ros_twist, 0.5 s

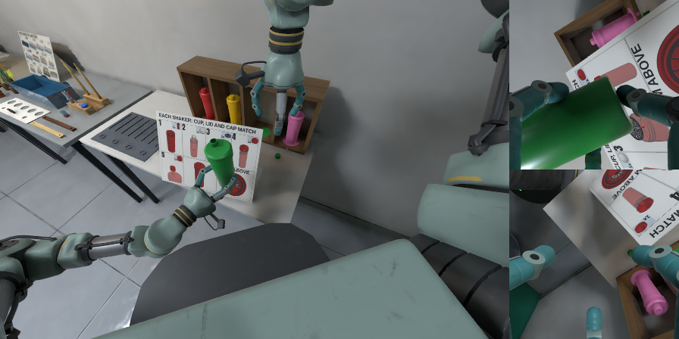R 442 -173 1177, 0 -1 -100, 96 -29 1, 84, tips 0 -50 146, 43 24 146, -44 25 146. L 424 -17 994, 62 -79 -1, -3 -1 -100, 56, tips 0 32 145, 32 -18 146, -34 -21 146. Base. Head -15 52. Camera 98 -23 1438, 59 -16 -79, -26 -97 0

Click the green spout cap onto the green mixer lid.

right_twist: {linear: {x: 0.000, y: 0.001, z: 0.000}, angular: {x: 0.00, y: 0.00, z: 0.00}}
right_gripper: {position: 0.084}
right_thumb: {thumb_x: 0.000, thumb_y: 0.000, thumb_z: 0.000}
right_index: {index_x: 0.000, index_y: 0.000, index_z: 0.000}
right_middle: {middle_x: 0.000, middle_y: 0.000, middle_z: 0.000}
left_twist: {linear: {x: 0.000, y: 0.001, z: 0.001}, angular: {x: 0.00, y: 0.00, z: 0.00}}
left_gripper: {position: 0.041}
left_thumb: {thumb_x: 0.000, thumb_y: 0.000, thumb_z: 0.000}
left_index: {index_x: 0.000, index_y: 0.000, index_z: 0.000}
left_middle: {middle_x: 0.000, middle_y: 0.000, middle_z: 0.000}
cmd_vel: {linear: {x: 0.021, y: -0.105}, angular: {z: -0.019}}
head: {pan: 0.00, tilt: 0.00}
